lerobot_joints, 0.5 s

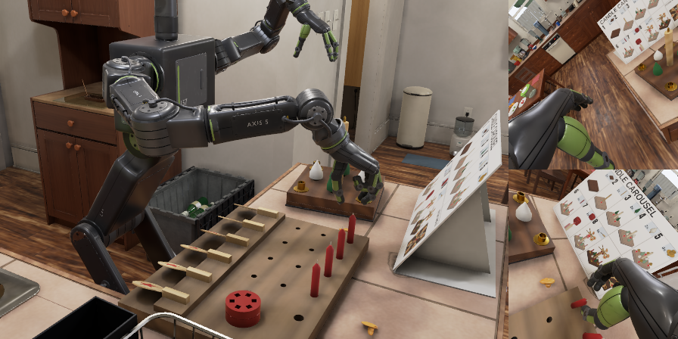R joints 83 44 -74 73 88 -63 -8, 623 -233 131, -1 1 -100, 82 58 0, 33, tips 15 23 124, 23 71 125, 6 71 125, -10 40 66, -21 39 60. L joints 120 83 -71 125 96 -100 42, 340 339 321, 0 0 -100, -100 0 0, 96, tips 15 12 123, 21 -106 124, 4 -106 125, -13 -107 122, -28 -104 102. Torso joints 460. Base. Camera 813 -1186 563, -37 85 -37, 91 41 3
{"right_j1.pos": 83.2, "right_j2.pos": 44.1, "right_j3.pos": -73.6, "right_j4.pos": 73.4, "right_j5.pos": 87.5, "right_j6.pos": -62.9, "right_j7.pos": -8.0, "right_grip.pos": 35, "right_thumb_x.pos": 15.0, "right_thumb_y.pos": 22.7, "right_thumb_z.pos": 124.0, "right_index_x.pos": 23.5, "right_index_y.pos": 70.8, "right_index_z.pos": 125.2, "right_middle_x.pos": 6.2, "right_middle_y.pos": 71.0, "right_middle_z.pos": 125.1, "right_ring_x.pos": -10.2, "right_ring_y.pos": 40.0, "right_ring_z.pos": 66.1, "right_little_x.pos": -20.9, "right_little_y.pos": 38.7, "right_little_z.pos": 59.9, "left_j1.pos": 119.7, "left_j2.pos": 83.4, "left_j3.pos": -70.7, "left_j4.pos": 125.0, "left_j5.pos": 96.2, "left_j6.pos": -100.3, "left_j7.pos": 42.1, "left_grip.pos": 100, "left_thumb_x.pos": 15.0, "left_thumb_y.pos": 12.0, "left_thumb_z.pos": 123.1, "left_index_x.pos": 21.1, "left_index_y.pos": -105.7, "left_index_z.pos": 124.2, "left_middle_x.pos": 4.0, "left_middle_y.pos": -106.2, "left_middle_z.pos": 125.3, "left_ring_x.pos": -12.5, "left_ring_y.pos": -106.9, "left_ring_z.pos": 121.5, "left_little_x.pos": -28.1, "left_little_y.pos": -104.4, "left_little_z.pos": 102.2, "t1.pos": 459.7, "forward.pos": 0.0, "left.pos": 0.0, "turn_left.pos": 0.0}

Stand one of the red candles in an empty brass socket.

{"right_j1.pos": 81.9, "right_j2.pos": 44.2, "right_j3.pos": -73.7, "right_j4.pos": 72.2, "right_j5.pos": 86.9, "right_j6.pos": -61.6, "right_j7.pos": -9.0, "right_grip.pos": 35, "right_thumb_x.pos": 15.0, "right_thumb_y.pos": 22.8, "right_thumb_z.pos": 124.0, "right_index_x.pos": 23.4, "right_index_y.pos": 70.7, "right_index_z.pos": 125.2, "right_middle_x.pos": 6.2, "right_middle_y.pos": 71.8, "right_middle_z.pos": 125.1, "right_ring_x.pos": -10.3, "right_ring_y.pos": 40.1, "right_ring_z.pos": 65.7, "right_little_x.pos": -20.6, "right_little_y.pos": 38.6, "right_little_z.pos": 59.9, "left_j1.pos": 119.6, "left_j2.pos": 83.4, "left_j3.pos": -70.7, "left_j4.pos": 125.0, "left_j5.pos": 96.2, "left_j6.pos": -100.4, "left_j7.pos": 42.1, "left_grip.pos": 100, "left_thumb_x.pos": 15.0, "left_thumb_y.pos": 12.0, "left_thumb_z.pos": 123.1, "left_index_x.pos": 21.1, "left_index_y.pos": -105.7, "left_index_z.pos": 124.2, "left_middle_x.pos": 4.0, "left_middle_y.pos": -106.2, "left_middle_z.pos": 125.3, "left_ring_x.pos": -12.5, "left_ring_y.pos": -106.9, "left_ring_z.pos": 121.5, "left_little_x.pos": -28.1, "left_little_y.pos": -104.4, "left_little_z.pos": 102.2, "t1.pos": 459.7, "forward.pos": 0.0, "left.pos": 0.0, "turn_left.pos": 0.0}
